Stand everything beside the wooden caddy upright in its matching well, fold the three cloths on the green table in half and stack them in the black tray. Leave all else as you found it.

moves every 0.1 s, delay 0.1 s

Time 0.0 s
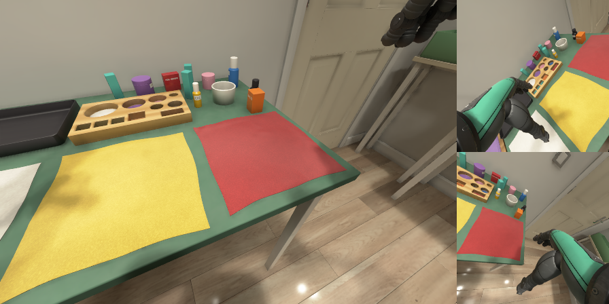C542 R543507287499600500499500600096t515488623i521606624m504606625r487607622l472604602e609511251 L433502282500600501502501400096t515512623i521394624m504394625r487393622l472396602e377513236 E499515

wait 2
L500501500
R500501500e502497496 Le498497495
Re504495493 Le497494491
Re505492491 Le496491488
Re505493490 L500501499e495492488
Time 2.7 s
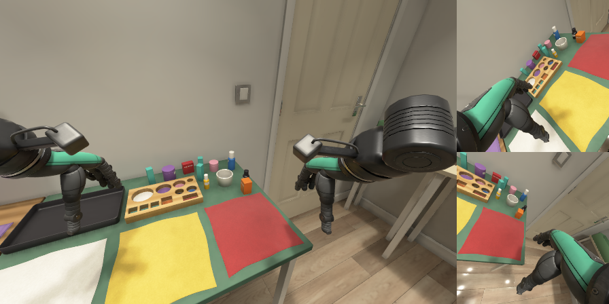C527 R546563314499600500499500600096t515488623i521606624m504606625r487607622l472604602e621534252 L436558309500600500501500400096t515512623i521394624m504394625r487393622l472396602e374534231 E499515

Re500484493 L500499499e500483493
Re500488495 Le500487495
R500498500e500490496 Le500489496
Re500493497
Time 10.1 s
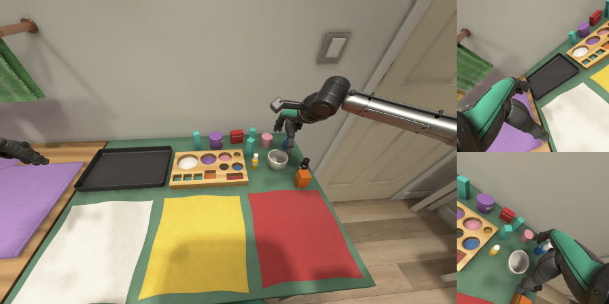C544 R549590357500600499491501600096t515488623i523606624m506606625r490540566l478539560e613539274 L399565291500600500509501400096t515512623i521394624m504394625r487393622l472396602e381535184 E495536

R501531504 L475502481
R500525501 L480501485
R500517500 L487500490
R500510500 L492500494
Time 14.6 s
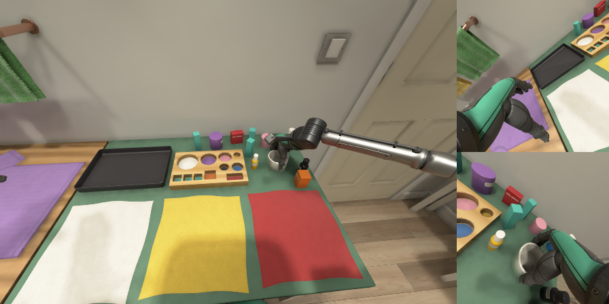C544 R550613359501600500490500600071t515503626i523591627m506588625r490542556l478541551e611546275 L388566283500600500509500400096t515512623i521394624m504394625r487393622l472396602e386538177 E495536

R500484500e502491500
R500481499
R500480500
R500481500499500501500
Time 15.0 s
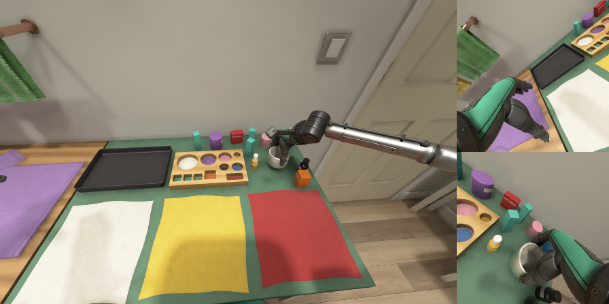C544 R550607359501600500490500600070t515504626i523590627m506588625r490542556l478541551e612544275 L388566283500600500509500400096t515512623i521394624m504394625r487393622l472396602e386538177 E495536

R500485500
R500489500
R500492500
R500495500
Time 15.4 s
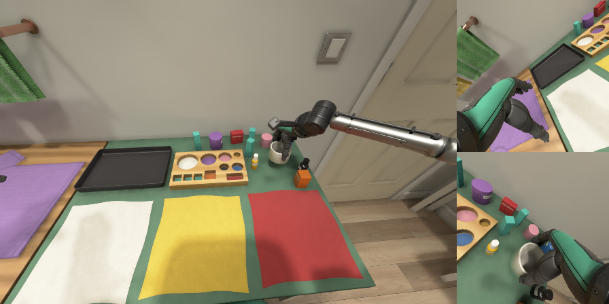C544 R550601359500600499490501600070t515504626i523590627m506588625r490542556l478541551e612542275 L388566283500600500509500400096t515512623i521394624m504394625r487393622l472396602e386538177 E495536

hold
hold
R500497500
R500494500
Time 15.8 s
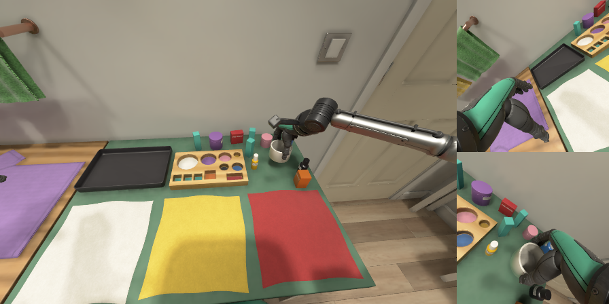C544 R550600359500600499490501600070t515503626i523590627m506588625r490542556l478541551e612542275 L388566283500600500509500400096t515512623i521394624m504394625r487393622l472396602e386538177 E495536

R500488499
R499483499
R494478499501500499500
R488476500
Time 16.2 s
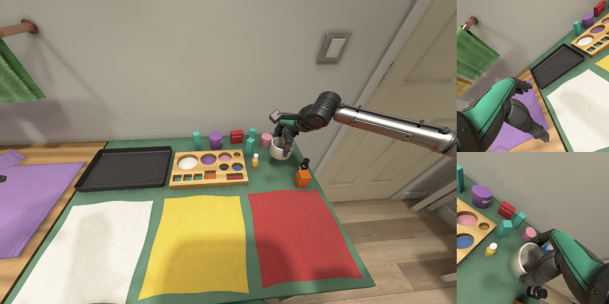C544 R550595359500600500490500600070t515504626i523590627m506588625r490542556l478541551e613541275 L388566283500600500509500400096t515512623i521394624m504394625r487393622l472396602e386538177 E495536

R476480499
R467487499
R460494498e480498521
R459497499e477498522
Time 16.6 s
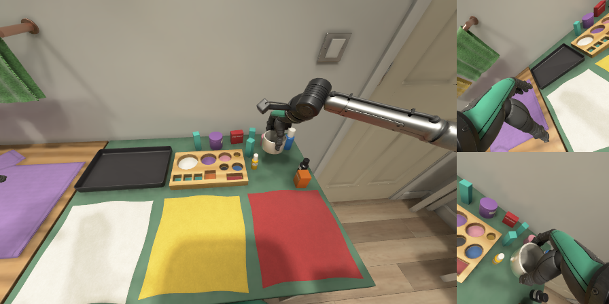C544 R538588358500600500490500600070t515503626i523590627m506588625r490542556l478541551e607539281 L388566283500600500509500400096t515512623i521394624m504394625r487393622l472396602e386538177 E495536

R458499498e475499522
R458499499
R458499498
R458499498
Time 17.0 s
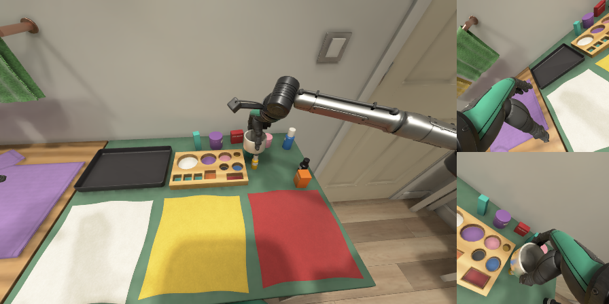C544 R523588358500600500490500600070t515504626i523590627m506588625r490542556l478541551e599539287 L388566283500600500509500400096t515512623i521394624m504394625r487393622l472396602e386538177 E495536

R458499498
R458499498e467499517
R458499498e466498515
R458499499501500500500e464499514
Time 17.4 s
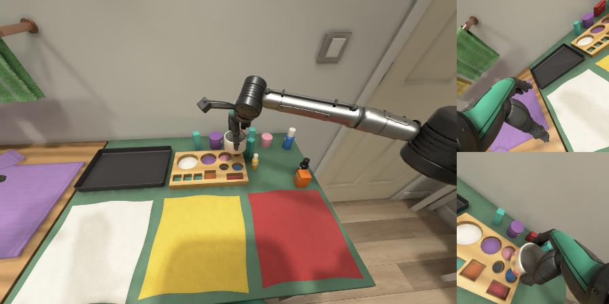C544 R506588357500600500490500600070t515504626i523590627m506588625r490542556l478541551e587540295 L388566283500600500509500400096t515512623i521394624m504394625r487393622l472396602e386538177 E495536

R458500498e464501512
R458500498e464502510
R458498498e463500508
R458498498e460499507
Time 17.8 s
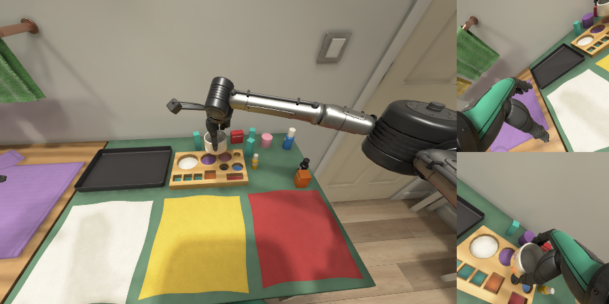C544 R489588357500600500491500600070t515504626i523590627m506588625r490542556l478541551e572540300 L388566283500600500509500400096t515512623i521394624m504394625r487393622l472396602e386538177 E495536

R458499498e459499505
R459502499e460500502
R461508499
R466515498
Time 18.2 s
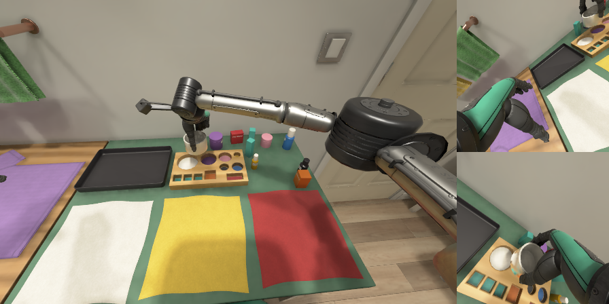C544 R471590357500600500491500600070t515504626i523590627m506588625r490542556l478541551e553540301 L388566283500600500509500400096t515512623i521394624m504394625r487393622l472396602e386538177 E495536

R476522498
R486525499
R495524500
R498520500
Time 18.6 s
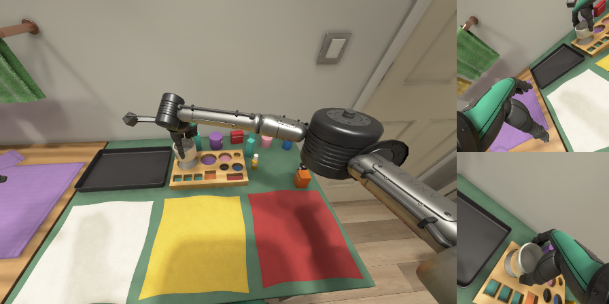C544 R462599360501600500491500600070t515504626i523590627m506588625r490542556l478541551e544545304 L386567287500600500509500400096t515512623i521394624m504394625r487393622l472396602e384539180 E495536

R500513500
R500508499
hold
hold
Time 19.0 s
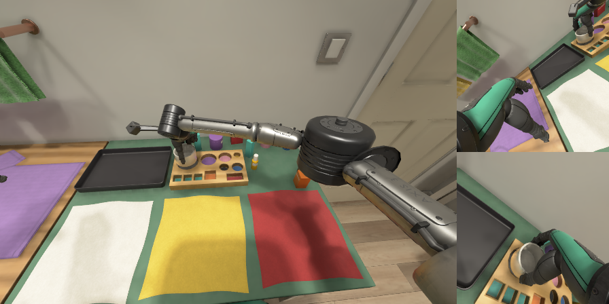C544 R463604356500600500490500600070t515504626i523590627m506588625r490542556l478541551e545547299 L388567283500600500509500400096t515512623i521394624m504394625r487393622l472396602e386538177 E495536

hold
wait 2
Rt498511500r500501500
R500498500
hold
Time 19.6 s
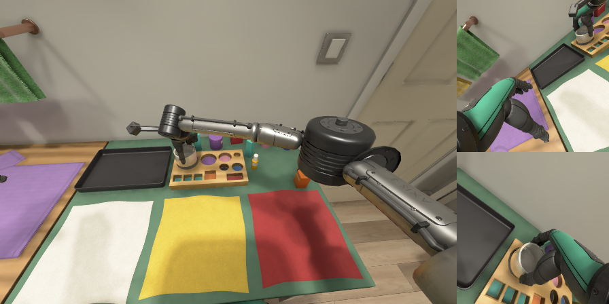C544 R464604356500600500490500600070t515504626i523590627m506588625r490543556l478541551e545547299 L388567283500600500509500400096t515512623i521394624m504394625r487393622l472396602e386538177 E495536

hold
Rt500512500i500499499m500489498
hold
hold
R500500500t500513500i500499500m500487498
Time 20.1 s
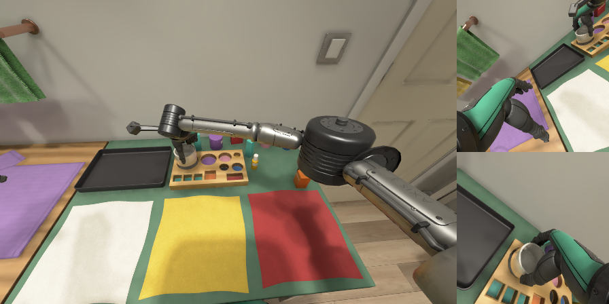C544 R464603356500600500490500600070t515504625i523589626m506588625r490543556l478541551e545547299 L388567283500600500509500400096t515512623i521394624m504394625r487393622l472396602e386538177 E495536

hold
R500501501501500501500
R501502501502500501500
R501503501502500501500
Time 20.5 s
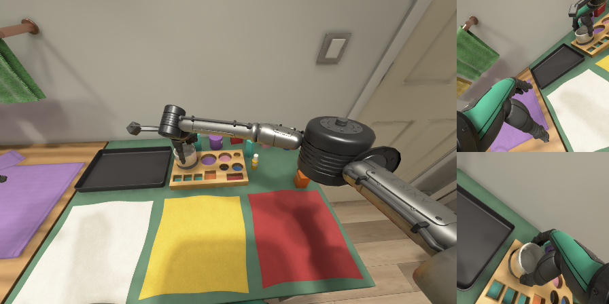C544 R463604357500600501490499600069t515504625i523589627m506587625r490543556l478541551e545547299 L388567283500600500509500400096t515512623i521394624m504394625r487393622l472396602e386538177 E495536

R501503501502500501500
R500503501502500501500
R500504501502500501500e501499501
R500504501
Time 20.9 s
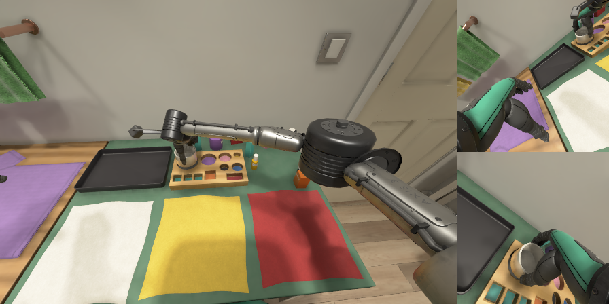C544 R464605357498600504490496599069t515504625i523589627m506587625r490543556l478541551e546548299 L388567283500600500509500400096t515512623i521394624m504394625r487393622l472396602e386538177 E495536

R501505501501500500500
R501504500
R500505499
R500505499
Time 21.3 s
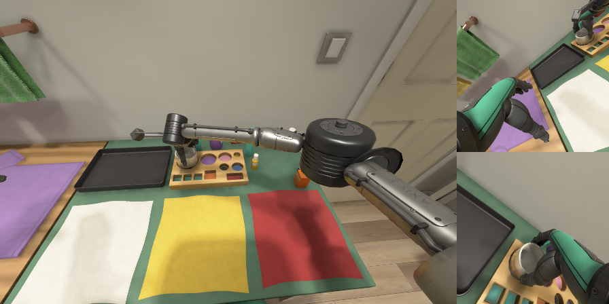C544 R464608357498600505490495599069t515504625i523589627m506587625r490543556l478541551e546548299 L388566283500600500509500400096t515512623i521394624m504394625r487393622l472396602e386538177 E495536

R500505500
R500505500
R500505500t501514500i500499500
R500505500
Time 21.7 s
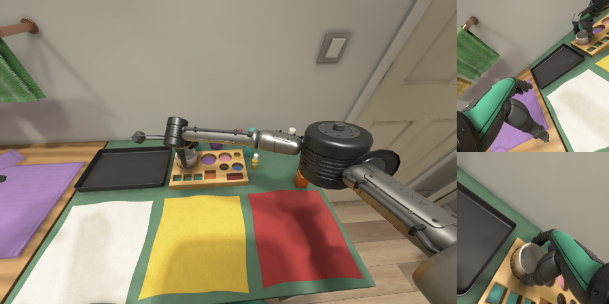C544 R464610357498600505490495599069t515504625i523589627m506587625r490543556l478541551e545549299 L388566283500600500509500400096t515512623i521394624m504394625r487393622l472396602e386538177 E495536

R500504500
R500504500
R500504500
R500503499
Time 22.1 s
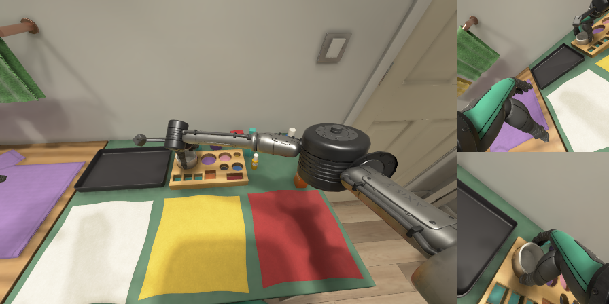C544 R464612358498600505490495599069t516504625i523589627m506587625r490543556l478541551e545551299 L388566283500600500509500400096t515512623i521394624m504394625r487393622l472396602e386538177 E495536

R500502499
hold
R500499500
hold
Rt498514500i500498500m500486498
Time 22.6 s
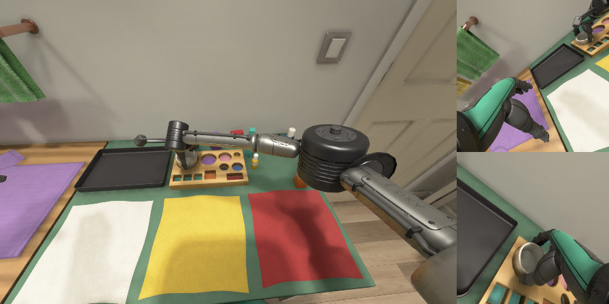C544 R464612358498600505490495599069t516504625i523589627m506587625r490543556l478541551e545551299 L388566283500600500509500400096t515512623i521394624m504394625r487393622l472396602e386538177 E495536

hold
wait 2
Ri500499500m500487498
R500500500t500507500m500494499
Rt500499500i500501500m500500501
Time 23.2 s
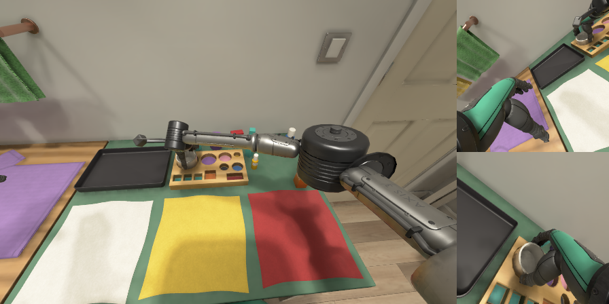C544 R464612357498600505490495599069t515504625i523588626m506587625r490543556l478541551e545551299 L388566283500600500509500400096t515512623i521394624m504394625r487393622l472396602e386538177 E495536

Rm500501500
Rt500499500i500502500m500502500
Rt500498500i500503500m500502499
Rt500497500i500504500m500503499
Rt500493500i500507500m500510500r500499504l501498502
